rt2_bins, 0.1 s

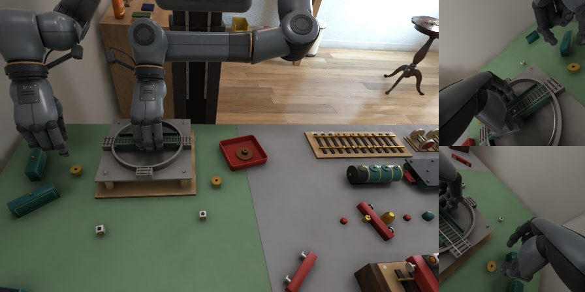R 486 -351 111, 0 0 -100, 99 15 0, 20, tips 17 21 124, 26 70 125, 6 44 75, -13 40 66. L 455 -178 87, 0 0 -100, -100 7 0, 35, tips 17 -20 124, 26 -72 125, 6 -72 124, -15 -72 120. Base. Camera 903 -113 510, -68 18 -71, 17 98 9

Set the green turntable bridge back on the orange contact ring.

0 128 128 128 128 128 128 205 128 129 128 128 127 128 128 128 128 128 128 128 128 128 127 128 128 128 201 128 130 129 128 127 128 128 128 128 128 126 128 128 128 128
